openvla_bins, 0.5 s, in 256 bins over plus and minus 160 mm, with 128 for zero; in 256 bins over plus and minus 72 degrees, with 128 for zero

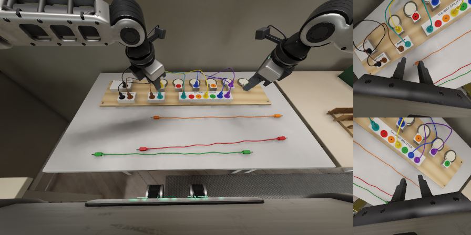R 266 -123 426, -10 28 96, 63 -72 27, 32. L -82 -125 429, 5 27 96, 70 68 -23, 32. Base. Head -1 55. Camera 464, 0 -57 -82

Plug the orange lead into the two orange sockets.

187 140 140 105 148 86 74 128 143 136 103 110 171 74 128 128 128 128 128
